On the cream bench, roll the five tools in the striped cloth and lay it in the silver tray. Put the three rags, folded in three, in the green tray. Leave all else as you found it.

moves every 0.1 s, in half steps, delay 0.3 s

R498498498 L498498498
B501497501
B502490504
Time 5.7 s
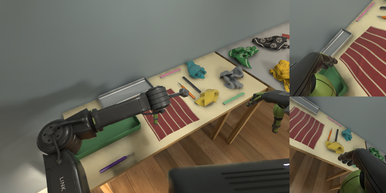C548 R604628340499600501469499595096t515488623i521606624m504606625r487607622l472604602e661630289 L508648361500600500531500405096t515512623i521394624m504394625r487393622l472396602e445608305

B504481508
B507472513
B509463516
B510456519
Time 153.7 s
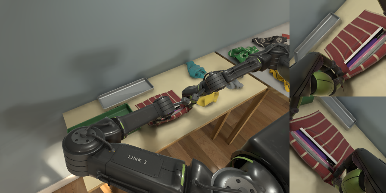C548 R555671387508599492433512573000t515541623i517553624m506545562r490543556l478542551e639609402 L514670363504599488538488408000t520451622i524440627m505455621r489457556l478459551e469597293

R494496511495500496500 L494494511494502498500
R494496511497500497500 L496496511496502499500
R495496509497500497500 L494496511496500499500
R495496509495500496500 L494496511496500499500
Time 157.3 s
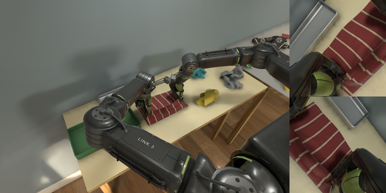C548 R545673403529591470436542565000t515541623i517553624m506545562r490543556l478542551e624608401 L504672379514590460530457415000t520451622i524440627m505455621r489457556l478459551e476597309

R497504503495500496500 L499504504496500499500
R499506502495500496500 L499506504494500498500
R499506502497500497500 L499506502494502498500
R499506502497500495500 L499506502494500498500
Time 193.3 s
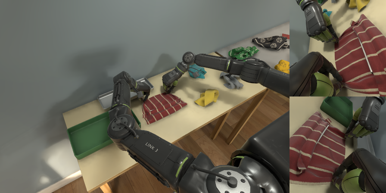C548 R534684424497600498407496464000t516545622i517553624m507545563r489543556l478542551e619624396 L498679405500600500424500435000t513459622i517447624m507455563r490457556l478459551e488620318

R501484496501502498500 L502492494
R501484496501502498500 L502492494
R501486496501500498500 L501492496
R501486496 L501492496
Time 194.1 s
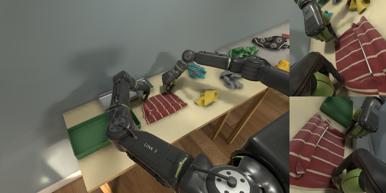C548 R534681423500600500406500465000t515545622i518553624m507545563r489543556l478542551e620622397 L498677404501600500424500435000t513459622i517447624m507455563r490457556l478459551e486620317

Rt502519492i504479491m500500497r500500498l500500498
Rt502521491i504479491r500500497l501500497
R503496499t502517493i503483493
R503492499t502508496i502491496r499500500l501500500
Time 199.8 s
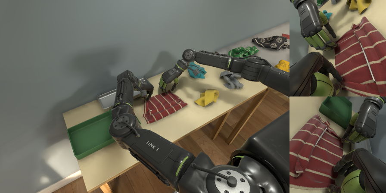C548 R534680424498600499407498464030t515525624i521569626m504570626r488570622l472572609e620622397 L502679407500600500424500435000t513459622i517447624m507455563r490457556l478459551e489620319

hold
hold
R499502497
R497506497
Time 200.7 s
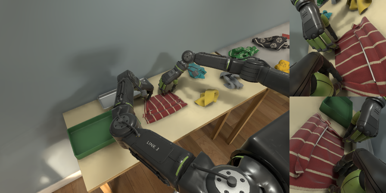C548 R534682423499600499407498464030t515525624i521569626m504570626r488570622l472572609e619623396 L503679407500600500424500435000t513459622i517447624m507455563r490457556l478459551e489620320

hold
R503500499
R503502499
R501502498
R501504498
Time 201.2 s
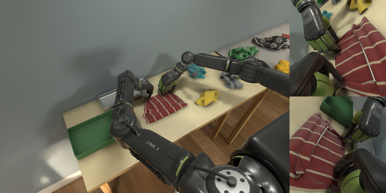C548 R533683423499600499407498464030t515525624i521569626m504570626r488570622l472572609e618624396 L503679407500600500424500435000t513459622i517447624m507455563r490457556l478459551e489620320

hold
hold
Rt499500501
R503506497
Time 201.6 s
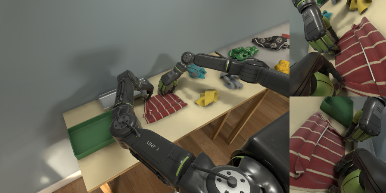C548 R533684423498600500407498464030t515524624i521569626m504569626r488570622l472572609e618624396 L503679407500600500424500435000t513459622i517447624m507455563r490457556l478459551e489620320

hold
R503506499
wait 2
Rt499501500
Rt499502500i500498500m500499500r500496500l500497500
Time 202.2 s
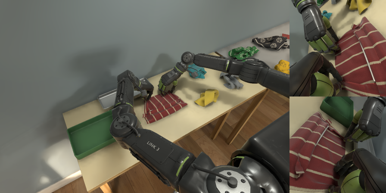C548 R533684423499600500407499464030t515524625i521569626m504569626r488570622l472572609e618624395 L503679407500600500424500435000t513459622i517447624m507455563r490457556l478459551e489620320

Rt500506499i500496499m500498499r500493500l500493500
Rt500511498i500494499m500497499r500493500
Ri500495499m500497499l500495500
R503504497t500508498r500498500 L501498498
Rt501509498i500495499m500497500r500498500l500498500
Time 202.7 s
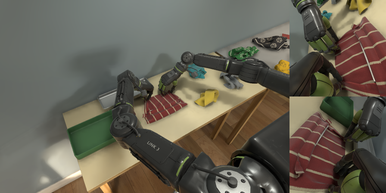C548 R533684423499600500407499464028t515525625i521567626m504569625r488567622l472569609e618624395 L503679407500600500424500435000t513459622i517447624m507455563r490457556l478459551e489620320

Rm500497500
R503502499t501506498i500496499m500497500r500498500l500498500
R503504499t500505499i500496499m500497500r500497500l500498500
Rt500502500i500498500l500498500
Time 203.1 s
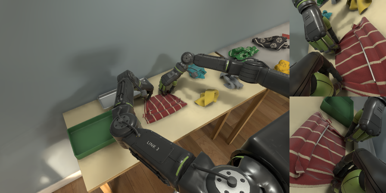C548 R533684423498600500407498464010t516538622i521561624m504565624r488562622l472563609e618624395 L503679407500600500424500435000t513459622i517447624m507455563r490457556l478459551e489620320

R504504499t500500501l500498500
Rt499497501r500498500l500498500
R504506499t499496502i500501501m500500501r500498500l500498500
Rt499495502r500498500
Rt500497501l500498500
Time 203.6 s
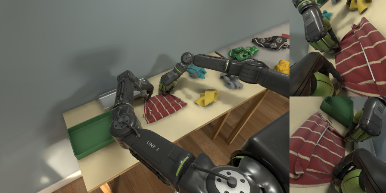C548 R533684423498600499407498464002t516542621i521557624m504561624r488558622l472560609e618624395 L503679407500600500424500435000t513459622i517447624m507455563r490457556l478459551e489620320

Rm500500501r500498500
Rt500498501i500500501m500499501
Rt500503499i500498499m500498500
Rt500507498i500496499m500497500
R506506500t500508497i500496498r500499500l501499500
hold
Ri500496499m500499500l500499500
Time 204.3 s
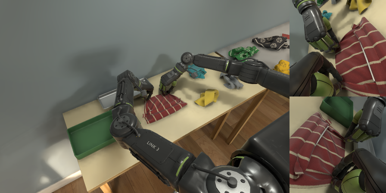C548 R533684423498600499407498464002t516540622i521556624m504559624r488555622l472558609e617624395 L503679407500600500424500435000t513459622i517447624m507455563r490457556l478459551e489620320

Rl500499500
R507506498
Rt501506498m500499500
Ri500495499r500499500
hold
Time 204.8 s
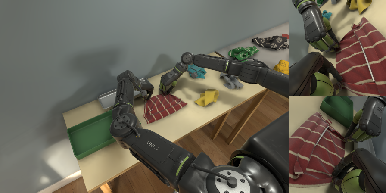C548 R533684423498600499407498464000t516543622i521555624m504557624r488554622l472556609e618624395 L503679407500600500424500435000t513459622i517447624m507455563r490457556l478459551e489620320

Rm500499500l500499500
Rt501507498
Ri499495498m500499500r500499500
Rl500499500
Ri499494498m500499500
R504506499 L501496498
R504502499
R503498499501500496500t501507497r500499500 L499494496
R503492497m500499500l500499500 L500492494
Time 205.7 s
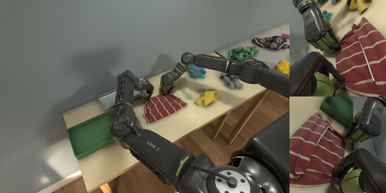C548 R533684423498600499407498464000t515543622i521555625m504555624r488552622l472554609e618625395 L503679407500600500424500435000t513459622i517447624m507455563r490457556l478459551e489620320

R502486494501502496500 L498490493
R502480494t501507498 L499488491503500499500
R500478492502500501500 L501486490
R500478492m500498499 L501486490502500501500
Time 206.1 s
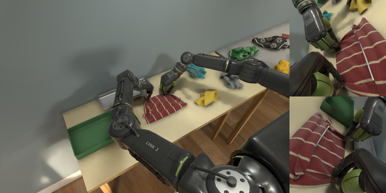C548 R533683423500600500407500464000t515544622i521555625m504555624r488552622l472554609e618624395 L502678406500600500424500435000t513459622i517447624m507455563r490457556l478459551e488620319

R503478490504500501500t501507497 L501484490503500503500
R503478490504500501500i500493498 L502484488
R504480489504500501500 L502482486504500501500
R504482489505500504500 L504482489506500502500
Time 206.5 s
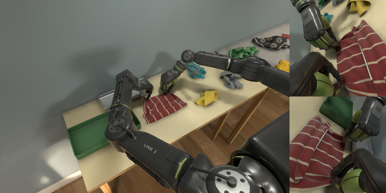C548 R533680422500600501406500465000t515544622i521555625m504555625r488551622l472553609e619622397 L502676405500600501424501435000t513459622i517447624m507455563r490457556l478459551e486620316

R506484489505500504500r500499500 L504486489505500504500
R508484488503500503500 L506486487503500503500
R508486488506500502500 L507486485503500503500
R509486486506500502500 L507486485505500504500
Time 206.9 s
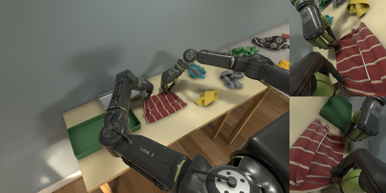C548 R533675420498600505406500465000t515545621i521554625m504555624r488551622l472553609e624621398 L502672403498600505424502435000t513459622i517447624m507455563r490457556l478459551e482619312

R509486484505500504500 L507486483506500502500
R510486482505500504500 L509486484506500502500
R510488482505500504500 L509488484507500504500e487492481
R509488484505500504500 L510490482507500504500
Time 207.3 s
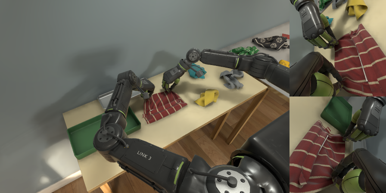C548 R535673417496600508406499465000t515545621i521554625m504555624r488550622l472553609e628621399 L503669400495600508424502435000t513459622i517447624m507455563r490457556l478459551e479618308

R511492485505500504500 L510492482505500504500
R509494484507500504500 L510496482505500504500
R509496484508500502500 L511496485506500502500
R509498484505500504500e516494503 L509496484506500502500
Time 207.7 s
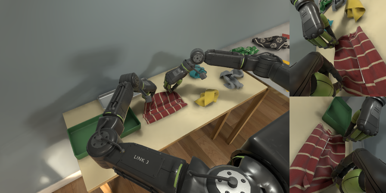C548 R536670414493599512406498465000t515545621i521554625m504555624r488550622l472553609e633620400 L505667397492599513424503435000t513459622i517447624m507455563r490457556l478459551e476617303

R511498485505500504500 L509498486505500504500
R511496485505500504500 L509498484505500504500
R509498486506500502500 L511498485505500504500
R509500486506500502500 L511498487505500504500
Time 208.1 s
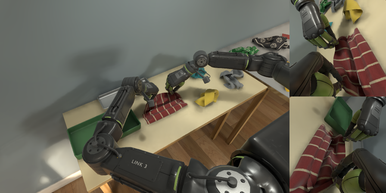C548 R538670411491598517407497464000t515545621i521554625m504555624r488550622l472553609e638620400 L506667394491598517424504435000t513459622i517447624m507455563r490457556l478459551e474617299

R509500486505500504500 L509498486506500502500
R509498484505500504500 L509498484508500502500
R509498484507500504500 L509498484507500504500
R509498484505500504500 L509498484505500504500
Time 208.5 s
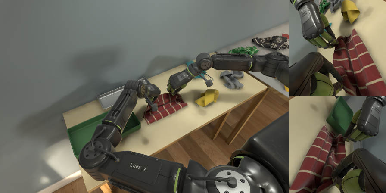C548 R540670408489597521407497464000t515546621i521554625m504555624r488550622l472553609e641619400 L508667391488597520424504435000t513459622i517447624m507455563r490457556l478459551e473617296

R511500487505500504500 L509498486505500504500
R509500486506500502500 L509500486505500504500
R508500488506500502500 L508498488505500504500
R507498490 L507498490504500501500e496494492
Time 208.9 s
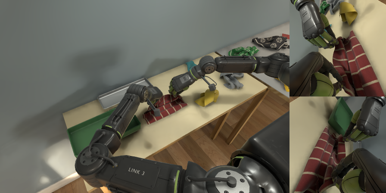C548 R541670405486596525407495464000t515546621i521554625m504555624r488550622l472553609e645620400 L510667388485596525424506435000t512459622i517447624m507455563r490457556l478459551e471617292

R507498492504500501500 L505498491504500501500
R504498493 L504498493
hold
hold
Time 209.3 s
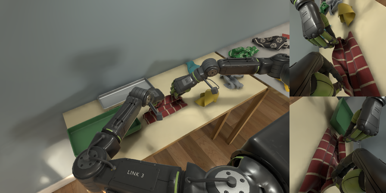C548 R543670403484594528407495464000t515546621i521554625m504555624r488550622l472553609e647620399 L511667386483594529424506435000t512459622i517447624m507455563r490457556l478459551e471617289

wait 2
R503498497503500503500 L503498497501500503500
R504498495505500504500 L504498493505500504500
R504498493507500504500 L505498491507500504500
R505498491508500507500 L505500491509500505500
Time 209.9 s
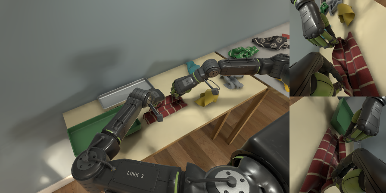C548 R543670403484594529407495464000t515546621i521554625m504555624r488550622l472553609e648621399 L512667385483594530424507435000t512459622i517447624m507455563r490457556l478459551e470617288

R508500488512500508500 L506502489512500508500
R510500488514500509500 L507502485514500509500
R509500486516500509500 L509500486514502509500
R509500486516502509500 L509500486516502509500
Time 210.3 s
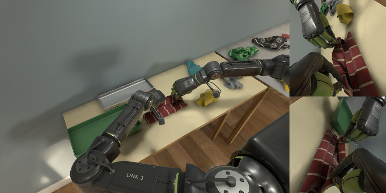C548 R544670401480592534407493463000t515546621i521554625m504555624r488550622l472553609e650622398 L512667384480592534424507436000t512459622i517447624m507455563r490457556l478459551e470617286

R509502486516500509500 L508502488516500509500
R508500488516500509500 L509504486514500509500
R508500488514500509500 L509502486514500509500
R508500488514500509500 L508502488516500509500
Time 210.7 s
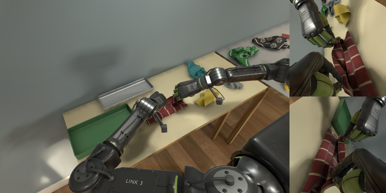C548 R545670399474586544408491463000t515546621i521554625m504555624r488550622l472553609e654625396 L513667382474586544423509437000t512459622i517447624m507455563r490457556l478459551e470620282

R508502488516500509500 L508504488516500509500
R508500488516500509500 L509504486514500509500
R508500488516500509500 L509504486514500509500
R508504488516500509500 L508504488516500509500
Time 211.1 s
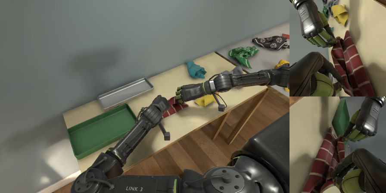C548 R547670397468579553408489461000t515546621i521554625m504554624r488550622l472553609e658630393 L515668380468578553422511438000t512459622i517447624m507455563r490457556l478459551e470625277

R508504488516500509500 L508504488516500509500
R508506488516500509500 L508506488516500509500
R508508488514500509500 L508506488516500509500
R508508488514502509500 L507506490516500509500
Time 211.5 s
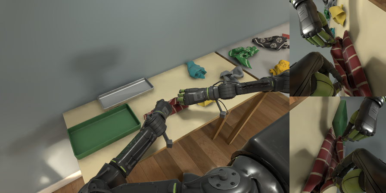C548 R548671394463569562409487460000t515546621i521554625m504554624r488550622l472553609e662635389 L516669377463570562421512439000t512459622i517447624m507455563r490457556l478459551e472630271

R507506490516502509500t501495504i500497501m500498502r500496500l500496500 L507508490514500509500
R504504493510500507500m500497501 L505504491508500507500
Rt501497503i500494499m500496501
Rt501503501i500493498m500494500
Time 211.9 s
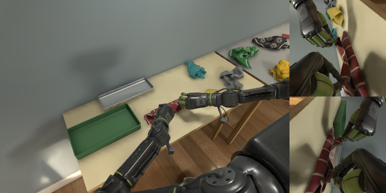C548 R549672393459561568410486458000t514547621i521554625m504554624r488550622l472553609e665641384 L517670376459560569421514441000t512458622i517447624m507455563r490457556l478459551e476637266

Rt501505500
Rt501504499i499496499m500498499
Rt501511497i498492497m500495498
Rt502517494i498489496m501494497
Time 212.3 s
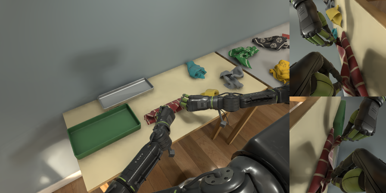C548 R550672392457555572411485458000t514542625i522551626m504550626r488547622l472549609e666644381 L518671375457555572420514441000t512458622i517447624m507455563r490457556l478459551e477639264

Rt503519493i499489495m501493497
Ri499489496
hold
hold
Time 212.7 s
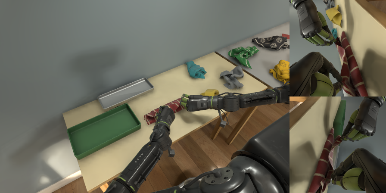C548 R550673392457555572411485458000t513543625i521550625m503549626r488547622l472549609e666644381 L518671374457555571420514441000t512458622i517447624m507455563r490457556l478459551e477639264

hold
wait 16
R503494497496502501500t502516495i498489496m501494497r500501500
R508490496491504501500t501501500i500502501m500507501r498513503l496511503
R510486495485506500500t501474502i500528503m499532502r498533504l496531502 L499498497
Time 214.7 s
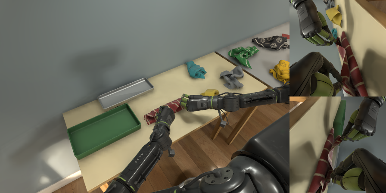C548 R550673392457555572411485458000t514545625i522550626m504549626r488547622l472549609e666644381 L518671375457555571420514441000t512458622i517447624m507455563r490457556l478459551e477639264

R513482492481508500500t500460501i502546501m499548501r497547500l500543497
R513480492477510501500t501456499i500540498m500535498r501533498l504533495 L499498497
R511480493473512500500t501471497i498522497r503516497l504519494 L499498497
R505484497470514501500i498508497m501507497r502508498l502508496
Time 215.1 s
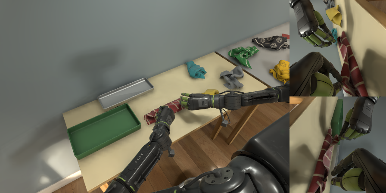C548 R551671391459560569410482461002t514541626i522557627m504559628r486561625l468562612e667643382 L518671374457555571420514441000t512458622i517447624m507455563r490457556l478459551e477639264

R500486500470516501500i499503499 L499498497
R499490502470516501500
R497490501468516502500
R497490503468516502500 L501498498
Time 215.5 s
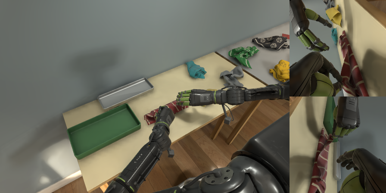C548 R553668390465574558406474476085t515496625i521597626m504596626r487596623l473595607e667641383 L517671374457555571420514441000t512458622i517447624m507455563r490457556l478459551e477638264

R496490505468516502500 L499498497
R497492503467514504500
R497492503467516504500
R494492505468516502500
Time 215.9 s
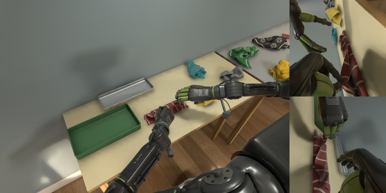C548 R552666390470586542405470495088t515495624i521598625m504598625r487598622l473595607e664641385 L517671374457555571420514441000t512458622i517447624m507455563r490457556l478459551e477638263

R492492504470516503500 L501498496
R494494506470518503500
R494494505470518503500 L501498498
R494494505472518502500
